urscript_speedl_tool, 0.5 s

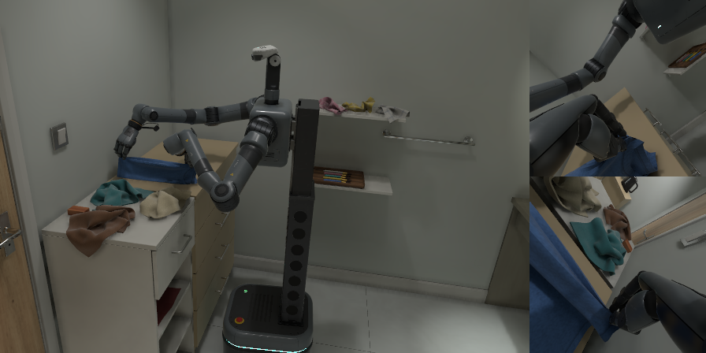R -622 678 1824, -37 91 17, -23 9 -97, 0, tips 17 39 124, 24 54 125, 6 50 126, -13 47 121. L -297 679 1767, 6 93 37, -16 37 -91, 1, tips 15 -34 124, 24 -51 125, 6 -52 126, -13 -48 122. Base. Camera 1735, 2 38 92, 100 -5 0

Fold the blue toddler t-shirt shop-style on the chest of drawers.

speedl(in_tool([0.037, 0.081, 0.081, 0.07, -0.02, 0.00]), a=5) # right
rq_move(255) # right
set_thumb([0.000, 0.000, 0.000]) # right
set_index([0.000, 0.000, 0.000]) # right
set_middle([0.000, 0.000, 0.000]) # right
set_ring([0.000, 0.000, 0.000]) # right
speedl(in_tool([-0.002, 0.105, 0.061, 0.16, -0.01, 0.00]), a=5) # left
rq_move(255) # left
set_thumb([0.000, 0.000, 0.000]) # left
set_index([0.000, 0.000, 0.000]) # left
set_middle([0.000, 0.000, 0.000]) # left
set_ring([0.000, 0.000, 0.000]) # left
set_base([0.000, 0.000, 0.000])
